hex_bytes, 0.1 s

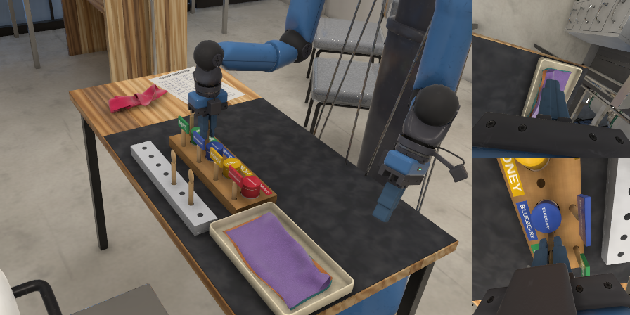R -40 703 1167, 1 100 0, -85 1 -53, 11. L 314 602 731, -30 91 -28, -68 -41 -61, 0. Base. Camera 790, 3 56 83, 100 -6 0

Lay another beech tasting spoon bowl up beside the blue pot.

802803811800800800E8F800800800800800800FFF800800800
